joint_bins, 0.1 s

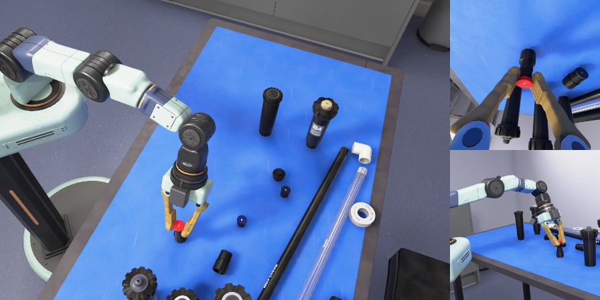R joints 53 68 37 -25 73 91, 240 -395 59, -30 -28 -91, 68 -74 0, 18. Torso joints 623. Camera 149 -726 828, 27 50 -82, 91 -42 5

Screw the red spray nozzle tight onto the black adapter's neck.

127 121 137 127 126 130 86 128
